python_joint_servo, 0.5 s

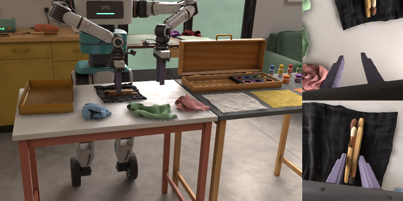R joints 93 5 -116 91 -87 64 -6, 404 21 33, 0 1 -100, 100 2 0, 34. L joints 99 44 -114 98 94 -72 -37, 475 229 92, 0 0 -100, -100 -1 0, 45. Torso joints 388. Base. Camera 2111 -300 618, -90 27 -35, 27 96 3
right.servo_j([1.626, 0.079, -2.026, 1.588, -1.518, 1.114, -0.105])
right.gripper.move(0.034)
left.servo_j([1.731, 0.764, -1.985, 1.713, 1.646, -1.259, -0.647])
left.gripper.move(0.045)
torso.move(0.388)
base.move(0.000, 0.000, 0.000)

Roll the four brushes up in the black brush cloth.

right.servo_j([1.652, 0.089, -2.006, 1.606, -1.497, 1.136, -0.105])
